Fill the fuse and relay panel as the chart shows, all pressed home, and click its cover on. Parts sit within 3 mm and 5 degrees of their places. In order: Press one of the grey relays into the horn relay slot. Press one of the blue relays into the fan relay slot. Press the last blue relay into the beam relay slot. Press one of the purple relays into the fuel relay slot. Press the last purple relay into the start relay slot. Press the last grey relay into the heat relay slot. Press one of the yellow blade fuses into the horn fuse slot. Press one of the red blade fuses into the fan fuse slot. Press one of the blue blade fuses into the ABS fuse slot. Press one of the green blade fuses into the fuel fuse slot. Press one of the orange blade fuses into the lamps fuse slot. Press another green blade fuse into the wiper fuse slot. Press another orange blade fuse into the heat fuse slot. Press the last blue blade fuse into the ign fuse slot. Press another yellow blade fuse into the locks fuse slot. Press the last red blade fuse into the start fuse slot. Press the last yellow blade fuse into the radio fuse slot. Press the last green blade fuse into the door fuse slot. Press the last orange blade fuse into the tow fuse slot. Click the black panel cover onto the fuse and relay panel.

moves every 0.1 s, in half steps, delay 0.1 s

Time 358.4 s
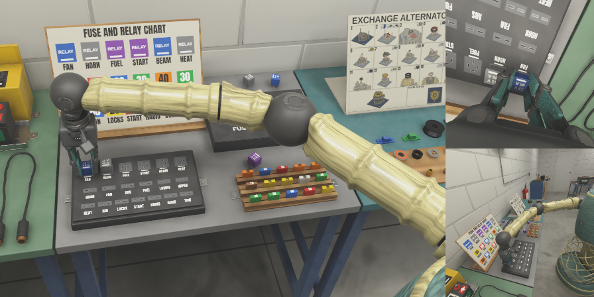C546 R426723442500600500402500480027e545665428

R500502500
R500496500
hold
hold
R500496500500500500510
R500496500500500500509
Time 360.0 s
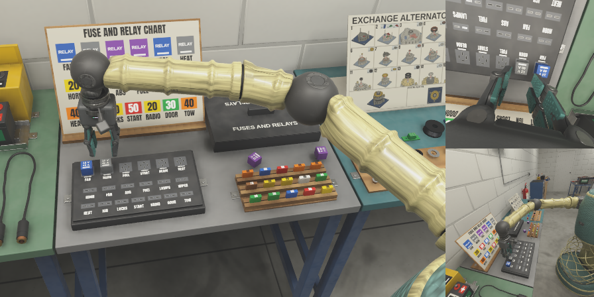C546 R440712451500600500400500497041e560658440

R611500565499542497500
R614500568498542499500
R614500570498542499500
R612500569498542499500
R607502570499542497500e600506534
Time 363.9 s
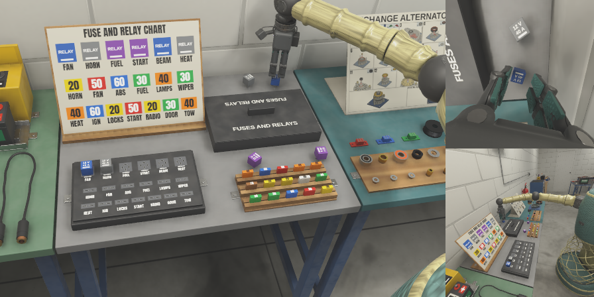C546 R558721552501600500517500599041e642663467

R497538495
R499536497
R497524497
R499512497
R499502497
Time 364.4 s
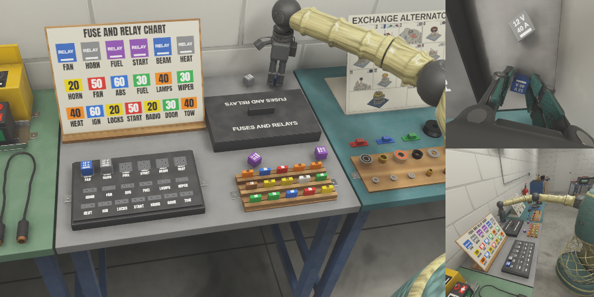C546 R557729551501600500517500599036e643666467

hold
R499498497500500500464
Re503506499
hold
hold
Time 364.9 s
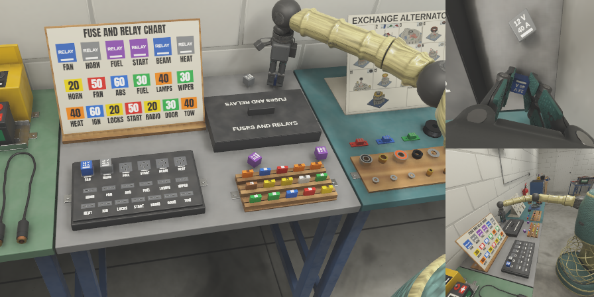C546 R557730551501600500517500599027e643667467

hold
hold
R497472497500496500500
R491446490500490500500
R475432473500478500500
R459440452500466500500
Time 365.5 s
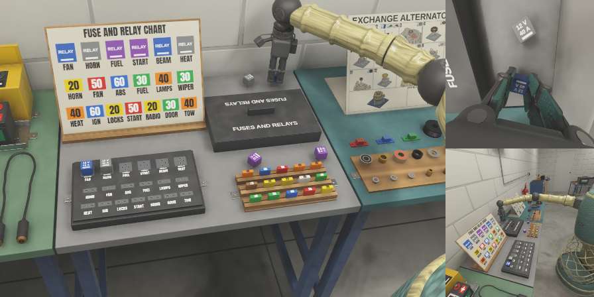C546 R557724550500600500514500599027e643665467

R441454431500456500500
R427470416500452500500e494492500
R418482407500448500500
R415490402498446499500
R415498402498446499500
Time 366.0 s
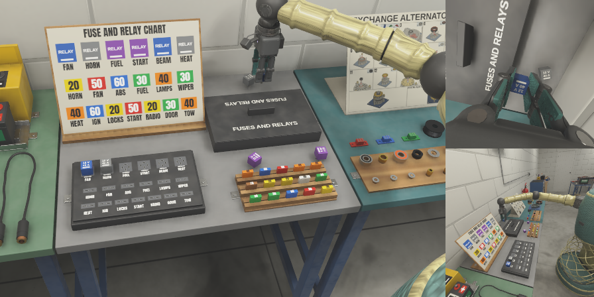C546 R541713531500600501473499596027e642660467

R415500402497446501500
R415500402497448501500e458502500
R416498404500448500500e454504499
R415500402500446500500e446502499
R415500402498446499500e444502496
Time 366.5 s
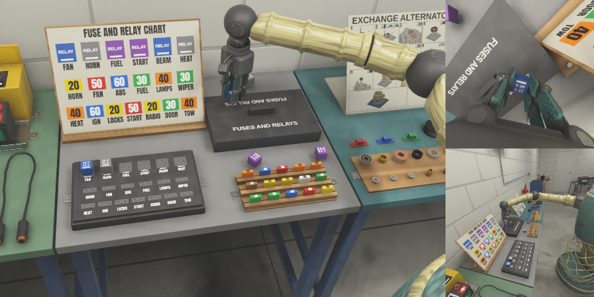C546 R519713505500600500431500572027e632659467

R415498402498448499500
R415500402500448500500
R416500404499448502500
R416500404499448502500
R417500402500446500500e423506485
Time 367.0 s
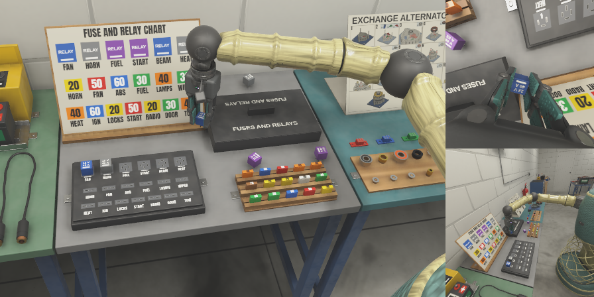C546 R496713478501600500405500530027e615659465

R418504405500448500500
R427510416498454499500
R441514431500462500500
R460520451499474502500
R474524470499488502500
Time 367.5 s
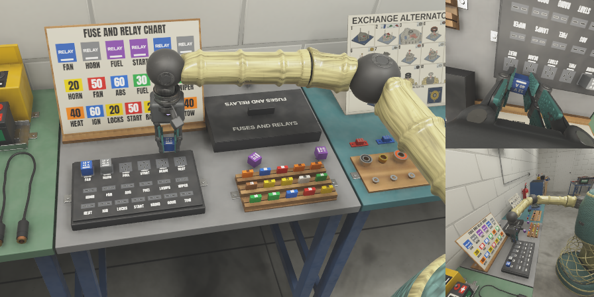C546 R478715457501600500401501489027e596660460

R489516488
R495506496500498500500
R500498500
R502498501500500500500
R502500501
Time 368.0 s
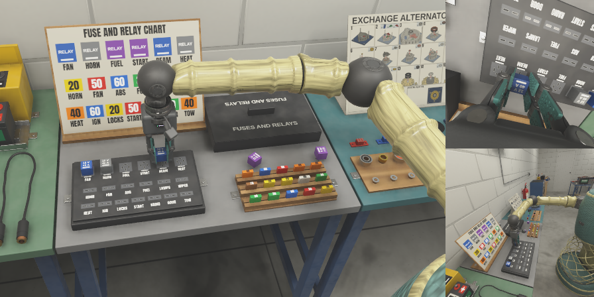C546 R473719451500600500402500479027e593661458

hold
hold
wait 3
R502500501
hold
hold
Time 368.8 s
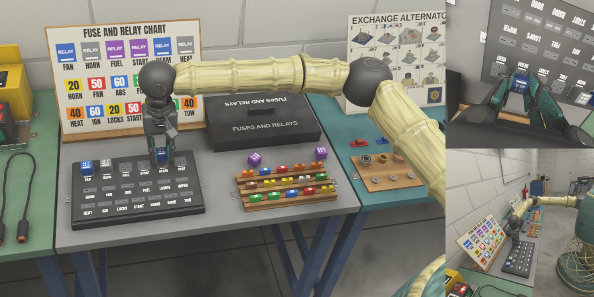C546 R473719451500600500402500480027e593661459

hold
R501504498
R503508499
R503512499
R503512499
R501514498
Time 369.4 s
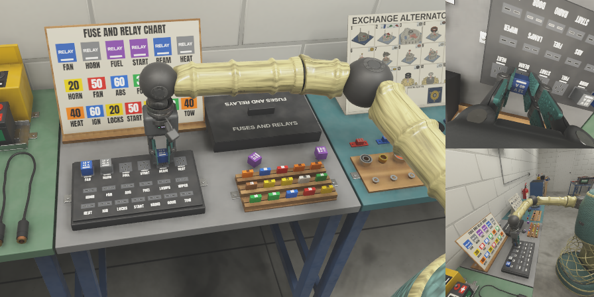C546 R474721451500600500402500480027e593662459

R500512500
R500514500
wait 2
R500502500
R500492500
R500488500
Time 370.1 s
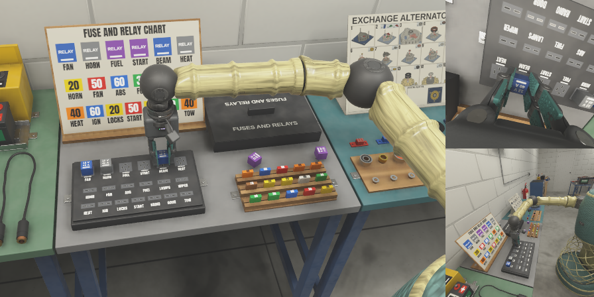C546 R474721451500600500402500480027e594662459

hold
hold
hold
hold
hold
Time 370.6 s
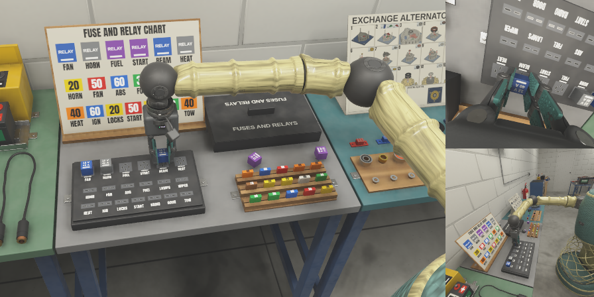C546 R474720451500600500402500480027e594662459

hold
R498504499e500508500
R496506499e498510499
R498510499e498508499
R498510499e500506500
R501510498
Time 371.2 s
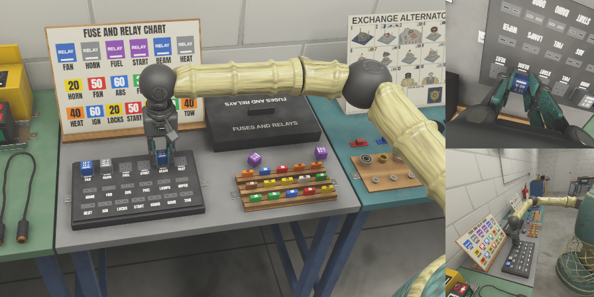C546 R474722451500600500402500480027e593663459

R500510500
hold
hold
R500520500
R500530500
R500536500
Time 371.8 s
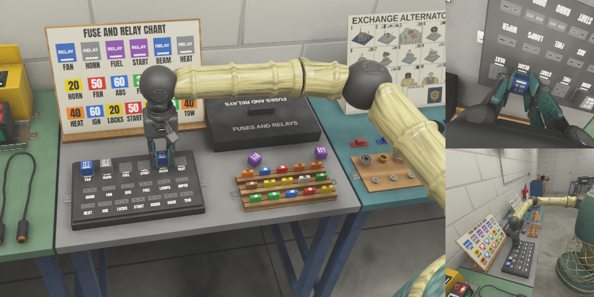C546 R474723451500600500402500480027e593664459

R500540500
R500542500
hold
R500528500
R500510500
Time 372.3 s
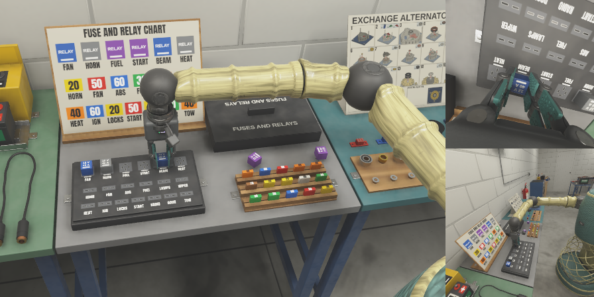C546 R474724451500600500402500480027e593664459

R500502500
R500498500
hold
R500496500
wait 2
R500496500498500499510
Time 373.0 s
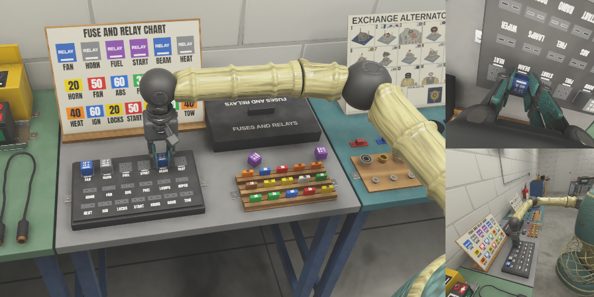C546 R474724451500600500402500480027e593664459

R500496500500500500509
hold
R501502498
R500488500
R500466500
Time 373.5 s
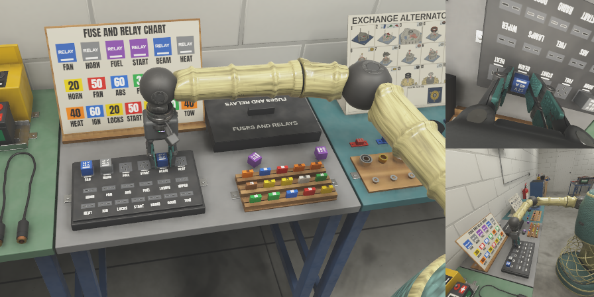C546 R474724451500600500402500480036e593664459

R506452500
R519458500498498499500
R544472507500490500505e540494513
R576484513500480500500
R605492514500472500500
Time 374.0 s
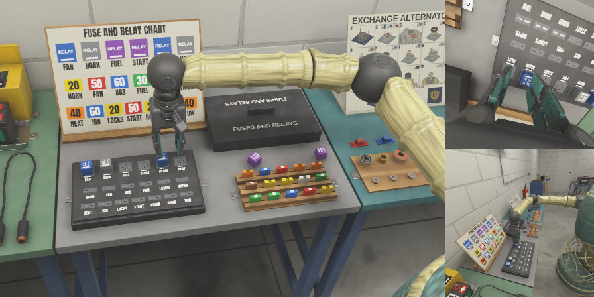C546 R480714452500600500403500475041e598659460

R619494517500468500500
R621498516499466497500e616508520
R625500517499464497500
R625504519499466497500
R623504518501468498500
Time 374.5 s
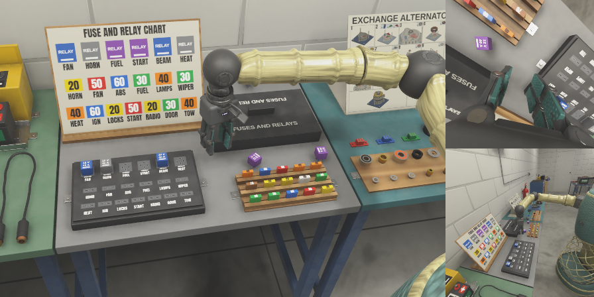C546 R508713456500600500414500449041e628660467

R607510515499470497500e604512497
R587518510499476497500e584518495
R559530507499484497500
R528536503
R508530501
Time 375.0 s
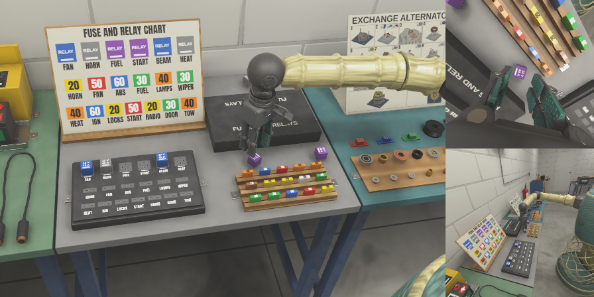C546 R535718460500600500429500430041e654663466

R500514500500500500500
hold
hold
hold
hold
hold
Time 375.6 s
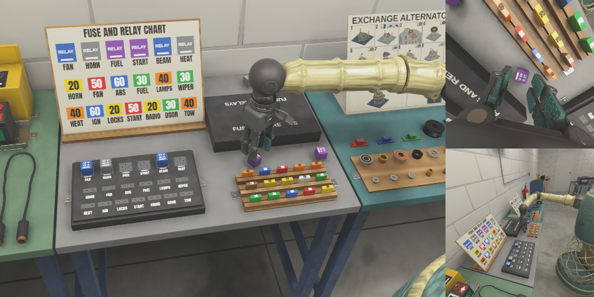C546 R535721461500600500429500430041e655665466

R498500499
hold
hold
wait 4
R499516497500500500495
R497530497
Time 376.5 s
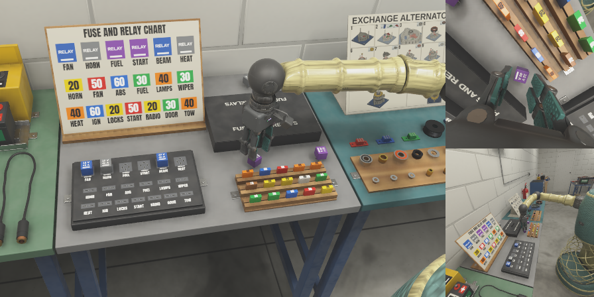C546 R535721461500600500429500430041e655665466

R499538497
R499534497
R501524498
R499512497
R500504500
